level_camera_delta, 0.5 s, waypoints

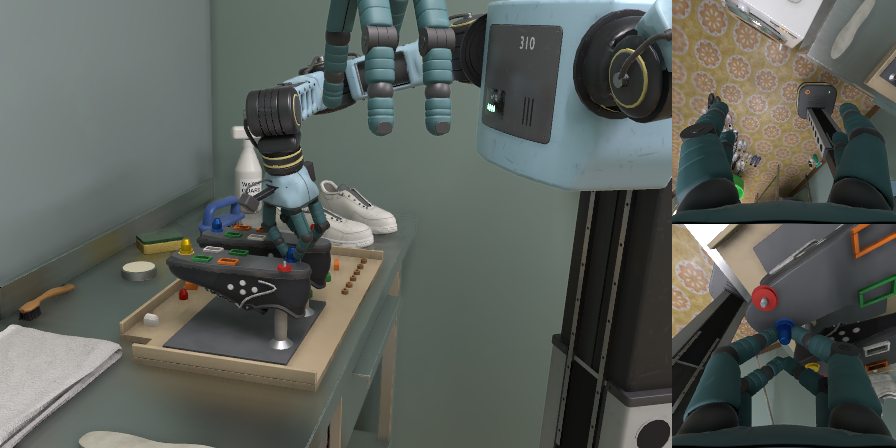R -46 338 1016, 17 96 20, -75 0 66, 10, tips 17 -12 130, 19 14 131, -19 4 128, -19 -6 128. L 32 52 484, 0 100 0, -23 0 97, 112, tips 19 66 131, 19 -66 131, -19 -66 131, -19 66 131. Base. Camera 1413, 1 28 96, 100 -3 0

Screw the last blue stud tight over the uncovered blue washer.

R501500501499497500507t500495500i500504500m500505500r500495501 L501499501500500500500 B500500500
